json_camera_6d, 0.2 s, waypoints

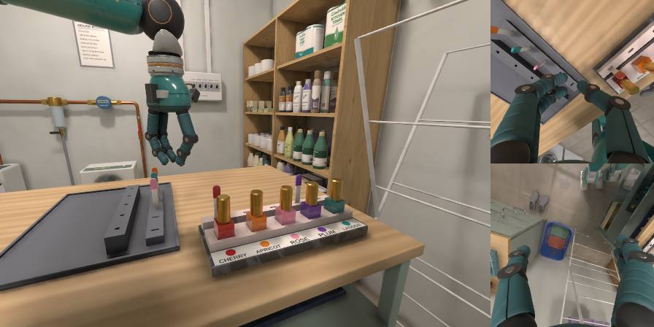R 347 -101 -160, 0 97 25, -70 -18 69, 126, tips 0 -75 146, 12 74 147, -12 74 147. L -140 -14 410, -1 96 29, 88 15 -45, 14, tips 0 16 145, 12 -15 147, -12 -14 146. Base. Head 45 14. Camera 240, 0 -97 -25
{"right": {"position": [0.347, -0.101, -0.160], "rotation": [-0.711, 0.173, -0.682, -0.704, -0.176, 0.689], "gripper": 0.126, "thumb": [0.000, -0.075, 0.146], "index": [0.012, 0.074, 0.147], "middle": [-0.012, 0.074, 0.147]}, "left": {"position": [-0.140, -0.014, 0.410], "rotation": [0.475, -0.253, 0.843, 0.880, 0.150, -0.450], "gripper": 0.014, "thumb": [0.000, 0.016, 0.145], "index": [0.012, -0.015, 0.147], "middle": [-0.012, -0.014, 0.146]}, "base": [0.000, 0.000, 0.000], "head": [0.792, 0.250]}

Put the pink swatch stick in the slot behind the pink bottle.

{"right": {"position": [0.347, -0.101, -0.160], "rotation": [-0.711, 0.173, -0.682, -0.703, -0.175, 0.689], "gripper": 0.126, "thumb": [0.000, -0.075, 0.146], "index": [0.012, 0.074, 0.147], "middle": [-0.012, 0.074, 0.147]}, "left": {"position": [-0.186, -0.017, 0.435], "rotation": [0.501, -0.230, 0.834, 0.865, 0.137, -0.482], "gripper": 0.014, "thumb": [0.000, 0.016, 0.145], "index": [0.012, -0.015, 0.147], "middle": [-0.012, -0.015, 0.146]}, "base": [0.000, 0.000, 0.000], "head": [0.790, 0.250]}
